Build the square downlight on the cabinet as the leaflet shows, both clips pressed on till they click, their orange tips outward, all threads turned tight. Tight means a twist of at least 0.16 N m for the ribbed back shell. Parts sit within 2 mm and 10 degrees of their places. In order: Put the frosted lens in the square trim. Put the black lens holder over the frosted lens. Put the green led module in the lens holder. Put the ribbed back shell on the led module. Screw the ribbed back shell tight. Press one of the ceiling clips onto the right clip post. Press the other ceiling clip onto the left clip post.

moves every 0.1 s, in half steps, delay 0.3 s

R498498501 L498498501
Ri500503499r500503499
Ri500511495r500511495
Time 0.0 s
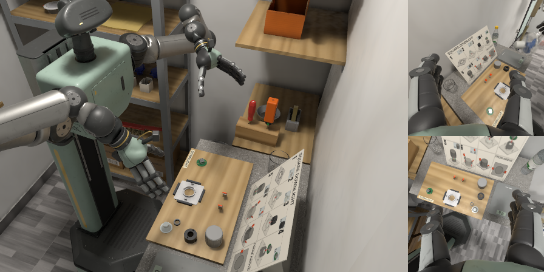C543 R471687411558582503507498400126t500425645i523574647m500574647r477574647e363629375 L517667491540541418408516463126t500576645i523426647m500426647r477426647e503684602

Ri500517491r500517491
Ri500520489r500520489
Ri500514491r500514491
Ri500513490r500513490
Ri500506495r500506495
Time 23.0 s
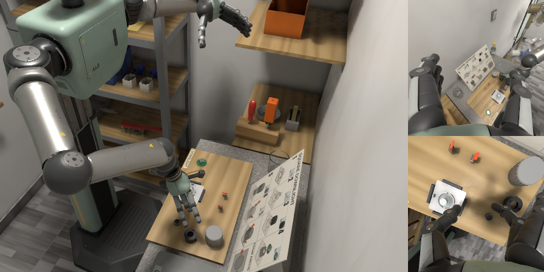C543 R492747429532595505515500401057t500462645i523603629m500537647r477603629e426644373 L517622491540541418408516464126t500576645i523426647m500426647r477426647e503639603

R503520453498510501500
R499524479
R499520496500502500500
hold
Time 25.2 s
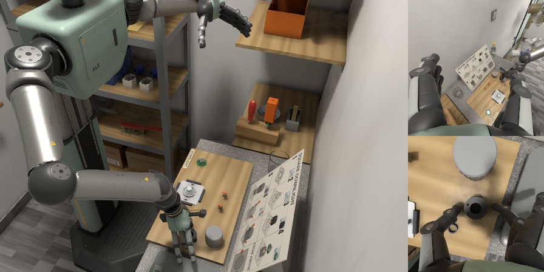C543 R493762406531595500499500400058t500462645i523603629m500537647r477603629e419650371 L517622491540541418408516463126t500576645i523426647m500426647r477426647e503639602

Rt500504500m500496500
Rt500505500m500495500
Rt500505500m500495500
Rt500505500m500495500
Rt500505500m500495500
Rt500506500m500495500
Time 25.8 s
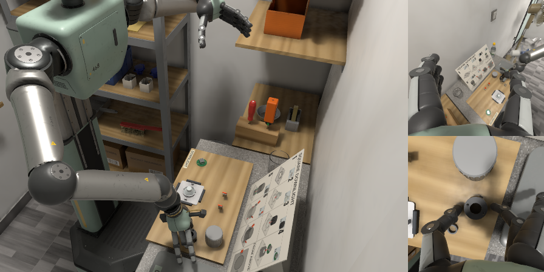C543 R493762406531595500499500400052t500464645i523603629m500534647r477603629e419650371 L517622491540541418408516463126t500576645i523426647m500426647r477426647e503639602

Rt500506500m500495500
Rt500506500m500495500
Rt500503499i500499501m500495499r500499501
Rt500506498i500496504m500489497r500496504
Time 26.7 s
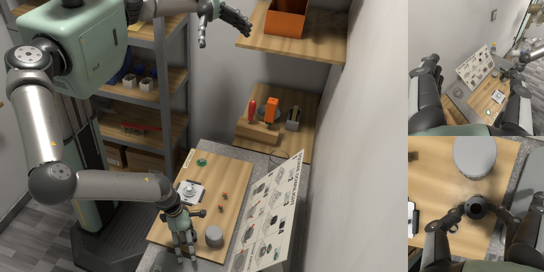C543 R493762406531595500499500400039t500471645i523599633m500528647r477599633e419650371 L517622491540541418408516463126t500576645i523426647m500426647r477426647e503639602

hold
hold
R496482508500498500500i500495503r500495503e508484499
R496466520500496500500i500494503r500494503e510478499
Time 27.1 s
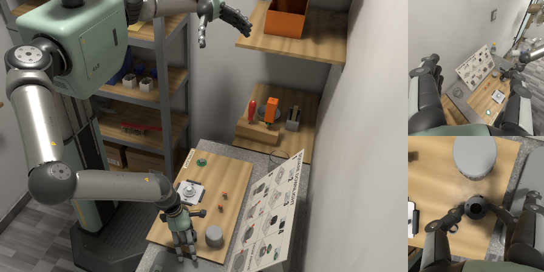C543 R493762406531595500499500400038t500471645i523593637m500527647r477593637e419650371 L517622491540541418408516463126t500576645i523426647m500426647r477426647e503639602

R497462546500494500500e516484503
R495466573500490500500i500495502r500495502e525496511
R494470593500486500500i500495502r500495502
R492478600499484503500i500495503r500495503
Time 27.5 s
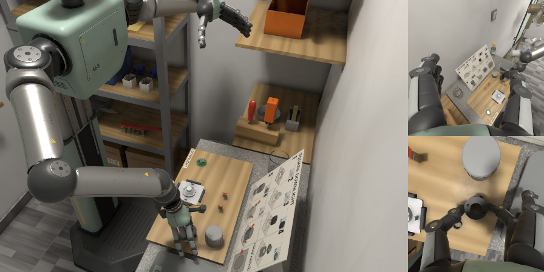C543 R492758409531595500501500400038t500471645i523585642m500527647r477585642e419647370 L517622491540541418408516463126t500576645i523426647m500426647r477426647e503639602

R492482606500482500500
R493484604500484500500
R492488600500484500500
R492494594500484500500
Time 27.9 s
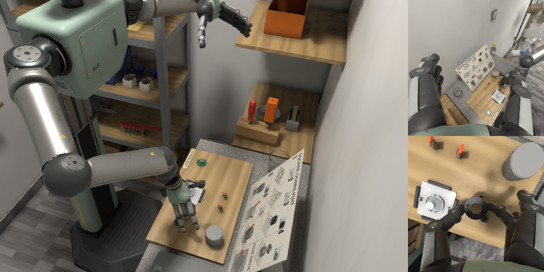C543 R491752429531595503512500401038t500471645i523580644m500527647r477580644e426647374 L517622491540541418408516463126t500576645i523426647m500426647r477426647e503639603

R492512568500490500500
R495528546500494500500
R497532522
R498526505502498499500
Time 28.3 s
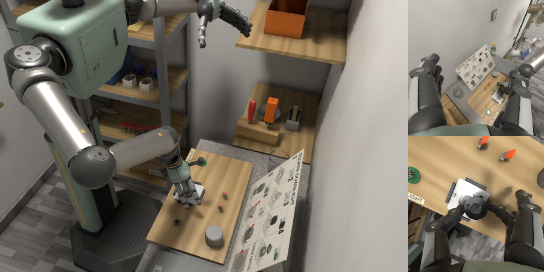C543 R490751450530595507523500403038t500471645i523578645m500527647r477578645e438650382 L517622491540541418408516463126t500576645i523426647m500426647r477426647e503639602

R497514499
hold
hold
hold
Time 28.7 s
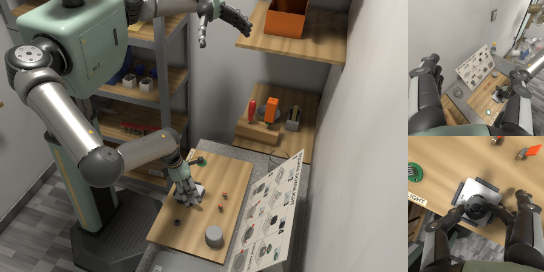C543 R490757455530595508525500403038t500471645i523578645m500527647r477578645e441654387 L517622491540541418408516463126t500576645i523426647m500426647r477426647e503639602

hold
R500502500
R499506498
R497510499
R497510499
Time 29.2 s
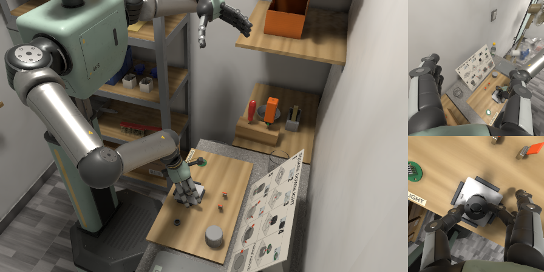C543 R490758455530595508525500403038t500471645i523578645m500527647r477578645e440655386 L517622491540541418408516463126t500576645i523426647m500426647r477426647e503639603

R498510501
R498508501
hold
hold
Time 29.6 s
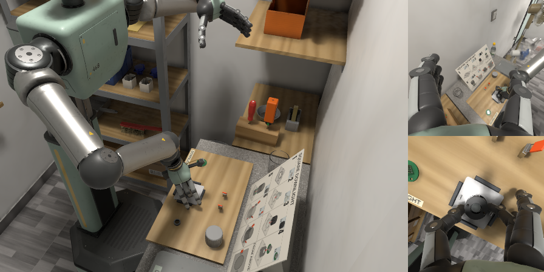C543 R490760454530595508525500403038t500471645i523578645m500527647r477578645e440656387 L517622491540541418408516463126t500576645i523426647m500426647r477426647e503639603

R497500499
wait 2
Rt500506499m500491498
Rt500499500m500499500
Rm500501500
Rt500499500
Rt500499500m500501500
Rt500499500m500501500
Rt500495500i500502499m500505500r500502499
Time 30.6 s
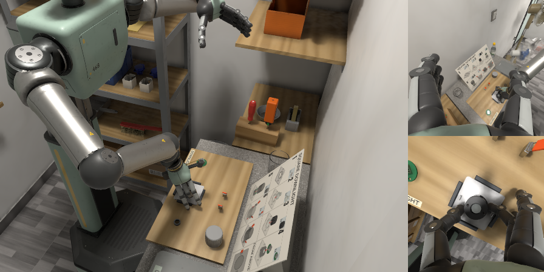C543 R490761455530595508525500403042t500469645i523578645m500529647r477578645e440656387 L517622491540541418408516463126t500576645i523426647m500426647r477426647e503639603

Rt500494500i500512493m500505500r500512493
Rt500495500i500517489m500504500r500517489
Rt500498500i500517489r500517489
Ri500513491r500513491
Ri500509493r500509493
Ri500506495r500506495
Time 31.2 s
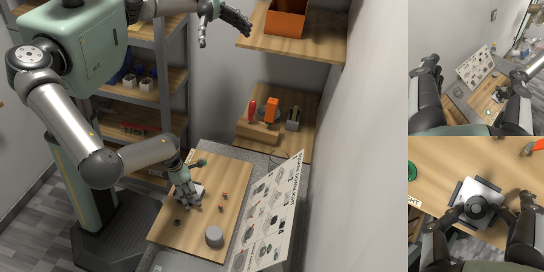C543 R490761455530595508525500403051t500465645i523587641m500534647r477587641e440657387 L517622491540541418408516463126t500576645i523426647m500426647r477426647e503639602

hold
hold
R497482499
R499464503
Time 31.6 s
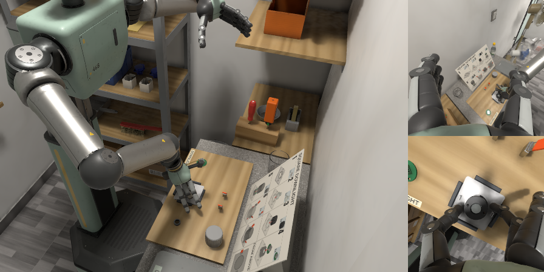C543 R490761455530595508525500403052t500464645i523600631m500534647r477600631e440657387 L517622491540541418408516463126t500576645i523426647m500426647r477426647e503639602

R503450516499498503500
R508446535498496505500
R517458562496494508500
R524476583495492510500
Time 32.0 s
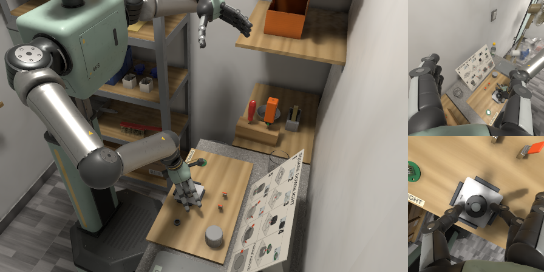C543 R490757455530595508525500403052t500464645i523602630m500534647r477602630e440655386 L517622491540541418408516463126t500576645i523426647m500426647r477426647e503639603

R528488594496492512500
R527492597496492512500
R526496595496492512500
R523500587497492510500
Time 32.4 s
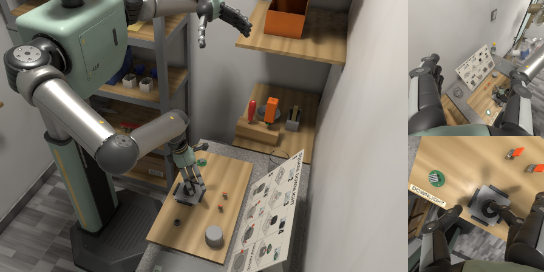C543 R494749467525597507529500404052t500464645i523602629m500534647r477602629e451651397 L517622491540541418408516463126t500576645i523426647m500426647r477426647e503639602

R518510572498492507500
R513518550498494505500
R507522525
R501522508
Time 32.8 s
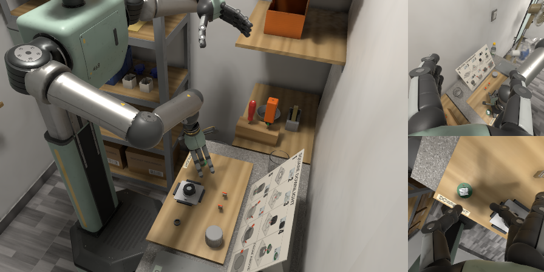C543 R499748485517598506534500406052t500464645i523602629m500534647r477602629e463652418 L517622491540541418408516463126t500576645i523426647m500426647r477426647e504639602

R497514499
hold
hold
hold
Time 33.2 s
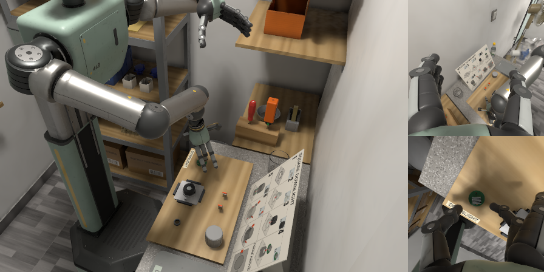C543 R502753494513599505537500407052t500464645i523602629m500534647r477602629e465654428 L517622491540541418408516463126t500576645i523426647m500426647r477426647e504639602

R497498499
hold
hold
R499510498501498502500t500502500m500498500
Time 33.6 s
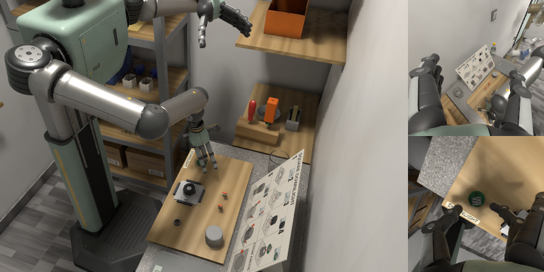C543 R502754494513599505537500407052t500464645i523602629m500534647r477602629e465655428 L517622491540541418408516463126t500576645i523426647m500426647r477426647e504639602

R499522498t500505500m500495500
R499532498
R498534501t500505500m500495500
R497528499t500502499
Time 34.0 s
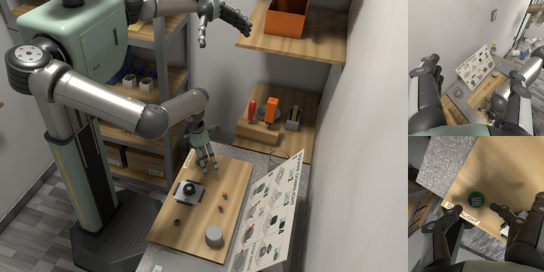C543 R502756494512599505538500408051t500465645i523602629m500533647r477602629e465655428 L517622491540541418408516463126t500576645i523426647m500426647r477426647e504639602

R497518499t500506499i500498502m500492498r500498502
R497508499t500501500i500501500m500499500r500501500
Rt500505499i500499501m500494498r500499501
Rt500500501i500501499m500502501r500501499
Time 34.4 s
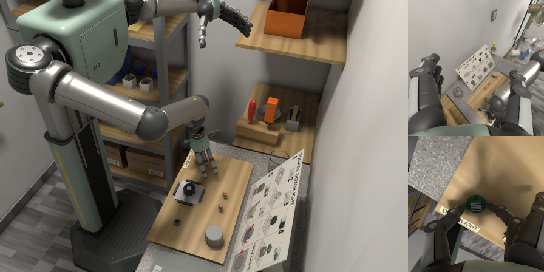C543 R502762494512599505538500408041t500470645i523602629m500528647r477602629e464658430 L517622491540541418408516463126t500576645i523426647m500426647r477426647e504639602

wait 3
Rt500504500m500496500
Rt500506500m500495500
Rm500495500
Rt500506500m500495500
Rt500506500m500495500
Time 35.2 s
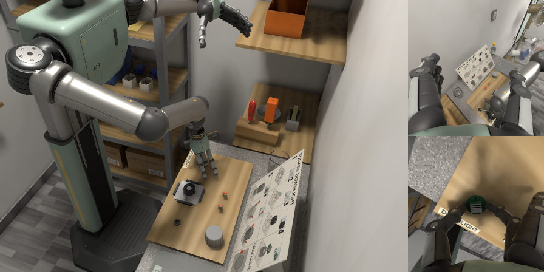C543 R502763494512599505538500408036t500472645i523601630m500526647r477601630e464659430 L517622491540541418408516463126t500576645i523426647m500426647r477426647e504639602

Rt500506500m500495500
Rt500506500m500495500
Rt500503500m500495500
Rt500504498i500501499m500494498r500501499
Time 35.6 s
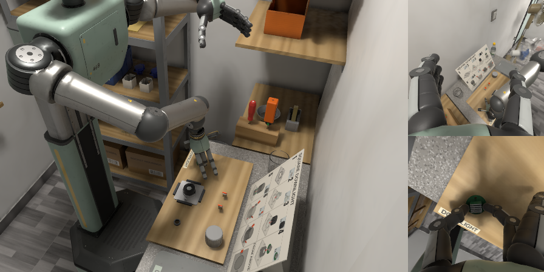C543 R502763494512599505538500408024t500478645i523601630m500520647r477601630e464659430 L517622491540541418408516463126t500576645i523426647m500426647r477426647e504639602

R497500499t500508497i500498502m500488495r500498502
Rt500511495i500494505m500483492r500494505
Ri500492506m500484493r500492506
Rt500512496i500492506m500484494r500492506
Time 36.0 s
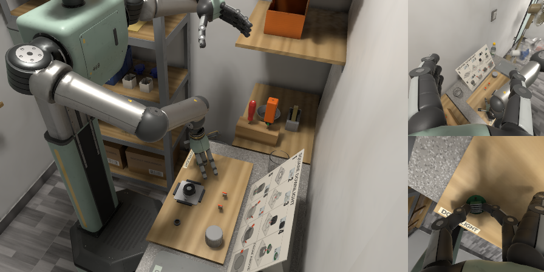C543 R502763494512599505538500408019t500481646i523601630m500518647r477601630e464659430 L517622491540541418408516463126t500576645i523426647m500426647r477426647e504639602

Ri500494505r500494505
Ri500493504r500493504
hold
Ri500498502m500483493r500498502
